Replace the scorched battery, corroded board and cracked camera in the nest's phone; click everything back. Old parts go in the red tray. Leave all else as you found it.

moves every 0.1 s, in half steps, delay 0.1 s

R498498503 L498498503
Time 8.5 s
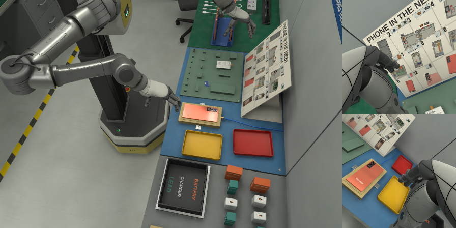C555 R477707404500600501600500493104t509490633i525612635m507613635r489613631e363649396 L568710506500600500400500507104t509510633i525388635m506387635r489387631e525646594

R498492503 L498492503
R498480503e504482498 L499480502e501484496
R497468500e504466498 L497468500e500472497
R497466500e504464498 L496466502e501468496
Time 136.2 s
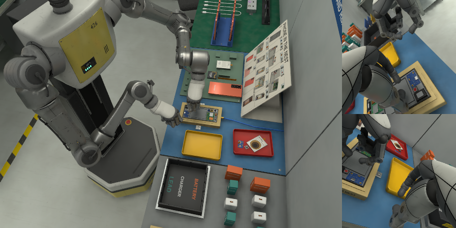C555 R485746407510599496591489460009t517533622i518569623m507547580r489543571e395737368 L509751432500600500520500598007t517466622i518433624m507453580r489456571e494710538

L540500565502498501500t498511500i498490500e494466550
L546500577t498511500i499489500e494460554
L550500582t498511503i499489503
L552500583t498508504i499492504
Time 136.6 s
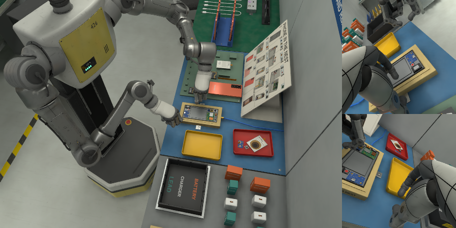C555 R485747407510599496591489460009t517533622i518569623m507547580r489543571e395737368 L519751446500600500520500598025t515478622i517420624m507453580r489456571e493703549

L552500583501498498500t499505503i500495503
L552500583
L552500583
L552500583
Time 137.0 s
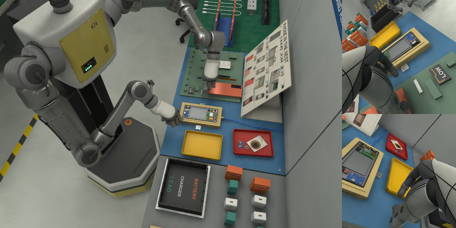C555 R485746407510599496591489460009t517533622i518569623m507547580r489543571e395737368 L530751465500600500519500598035t514484626i516414627m507453580r489456571e491692561

L555500582503498500500
L553500581e496476517
L552498583e496482512
L551498585503498500500
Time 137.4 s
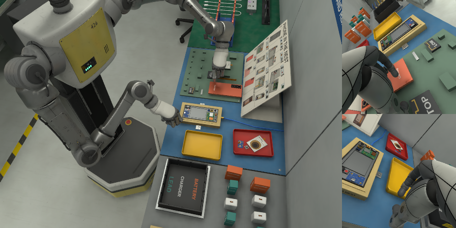C555 R485746407510599496591489460009t517533622i518569623m507547580r489543571e395737368 L543752483500600500518500598035t514485626i517414627m507453580r489456571e490684567

L552500583
L548502578
L544498570
L534498553
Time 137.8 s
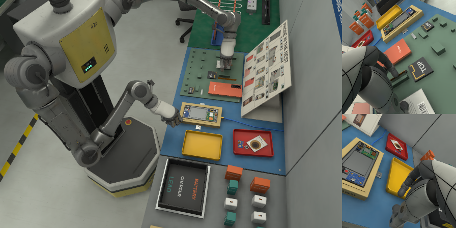C555 R485746407510599496591489460009t517533622i518569623m507547580r489543571e395737368 L554752501500600501517499599035t514485626i517414627m507453580r489456571e489681569

L522498535503498500500
L509498519
hold
hold
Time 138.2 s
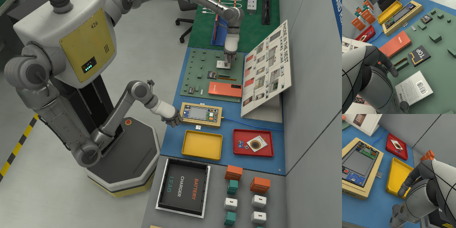C555 R485746407510599496591489460009t517533622i518569623m507547580r489543571e395737368 L559752508500600501516498599035t514485626i517414627m507453580r489456571e490680568

hold
hold
L487506501500502500500
L479516502
L480524501
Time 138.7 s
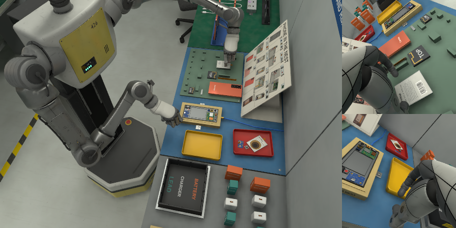C555 R485746407510599496591489460009t517533622i518569623m507547580r489543571e395737368 L558753508500600502517498599035t514485626i517414627m507453580r489456571e490680569

L486526500
L493522500
L496514499
L497506498
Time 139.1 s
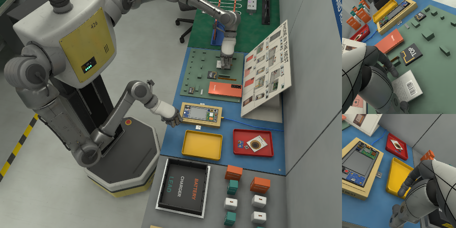C555 R485746407510599496591489460009t517533622i518569623m507547580r489543571e395737368 L555759508500600502517498599035t514485626i517414627m507453580r489456571e488683569

L497500500
hold
Lt500499499i500502498
Li500505496
hold
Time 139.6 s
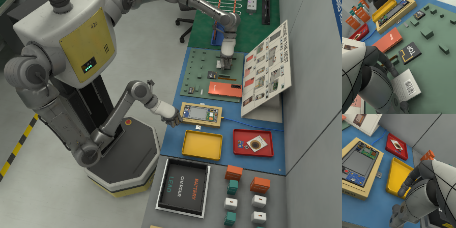C555 R485746407510599496591489460009t517533622i518569623m507547580r489543571e395737368 L555760508500600502517498599035t514485625i517414627m507453580r489456571e488683568

Lt500496500i500502501
Lt500493500i500502502m500500498r500500498
Lt500493500m500500496r500500497
Lt500494498i500504499r500500497
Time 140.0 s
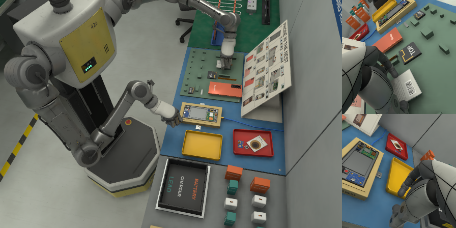C555 R485746407510599496591489460009t517533622i518569623m507547580r489543571e395737368 L555759508500600502517498599032t514483625i516417626m507453580r489456571e488683568

L497498498t500495499m500500497r500500497
Lt500496499m500500498r500499498
L498496499t500496499
L497494500
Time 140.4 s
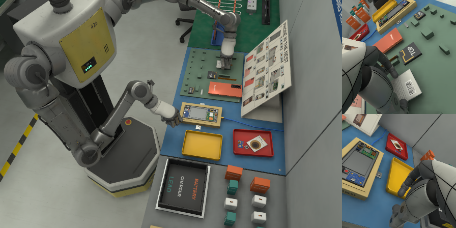C555 R485746407510599496591489460009t517533622i518569623m507547580r489543571e395737368 L555759508500600502517498599030t514481624i516418625m507453575r489456567e488683568

L497490500t500495499i501505499m500500499r500500499
L497486498t500494499i501506499m500500498r500500498
L497484498t500493499i501507499m500500497
L497482500t500492498i501508498r500499498
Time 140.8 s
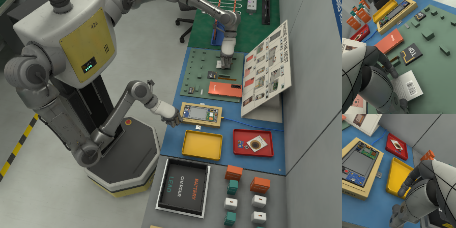C555 R485746407510599496591489460009t517533622i518569623m507547580r489543571e395737368 L555758508501600502517498599029t514481624i516418625m507453574r489455566e488682569

L497486500t500491499i501509498m500500498r500499498
Lt500491498i501510497m500499498r500499498
Lt500490498i501511497m500499498r500499498
Lt501489498m500499498
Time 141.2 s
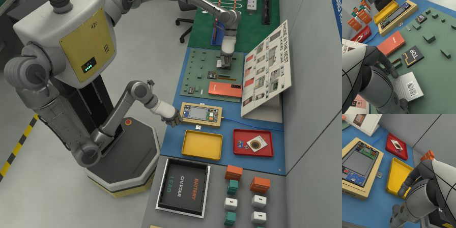C555 R485746407510599496591489460009t517533622i518569623m507547580r489543571e395737368 L555756508500600502517498599030t514481624i516418625m507452571r489454563e488681569

L497496498t501489498m500500498r500499498
L495482497t501489498
L491472489t501489498
L479476461500502500500t501489498
L464488433t501489498i502512497
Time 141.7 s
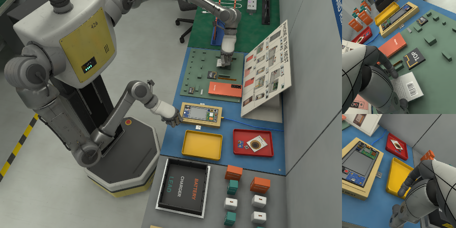C555 R485746407510599496591489460009t517533622i518569623m507547580r489543571e395737368 L554753507501600502517498599030t514481624i516418625m507452568r489453561e488679570

L457496416t501489498
L454498409t501489498e510514485
L452496408t501489498
L451496409t500489498
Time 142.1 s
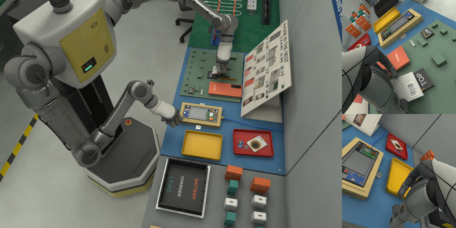C555 R485746407510599496591489460009t517533622i518569623m507547580r489543571e395737368 L546752490500600502518498598030t514481624i517418625m507452568r489453560e489681568

L452498408t500489498
L454498409t500489498
L452496408t501488498
L452496408t501488498
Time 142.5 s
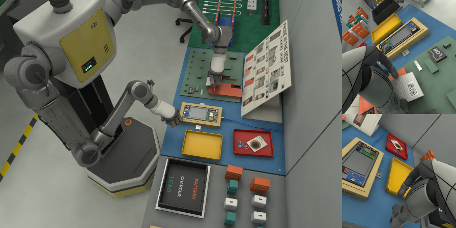C555 R485746407510599496591489460009t517533622i518569623m507547580r489543571e395737368 L536752470500600503518497598030t514481624i517418625m507452568r489453560e492688562

L452498408t501488498
L453498411t501489498
L453496411t501489498
L453496411t501489498
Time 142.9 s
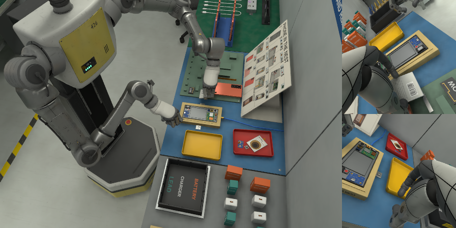C555 R485746407510599496591489460009t517533622i518569623m507547580r489543571e395737368 L527752450500600502518498598030t514481624i517418625m507452568r489453560e496698552

L453498413t501489498e507552431
L458498421t501489498
L469504444t501489498
L481508467t501489498
